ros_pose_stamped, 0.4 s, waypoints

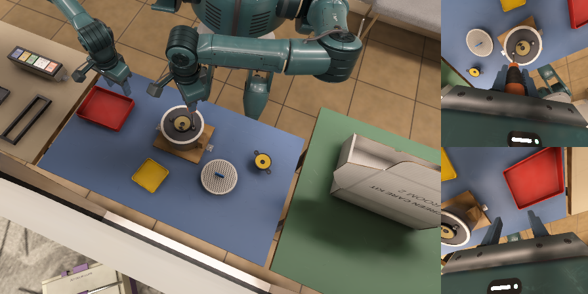R 301 -327 157, -1 0 -100, -38 -93 1, 54. L 373 -86 259, 0 1 -100, -81 -58 0, 29. Base. Camera 754 24 903, -39 -1 -92, -16 99 5
right_pose: {position: {x: 0.3009, y: -0.3269, z: 0.1575}, orientation: {x: 0.981, y: -0.191, z: -0.002, w: 0.002}}
right_gripper: {position: 0.0544}
left_pose: {position: {x: 0.3734, y: -0.0861, z: 0.2592}, orientation: {x: -0.890, y: 0.456, z: 0.002, w: 0.002}}
left_gripper: {position: 0.0288}
base: {forward: 0.0000, left: 0.0000, turn_left: 0.000}

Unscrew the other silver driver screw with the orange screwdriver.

right_pose: {position: {x: 0.3011, y: -0.3267, z: 0.1572}, orientation: {x: 0.981, y: -0.191, z: -0.003, w: 0.002}}
left_pose: {position: {x: 0.3677, y: -0.0841, z: 0.2601}, orientation: {x: -0.585, y: 0.811, z: 0.001, w: -0.002}}
left_gripper: {position: 0.0000}
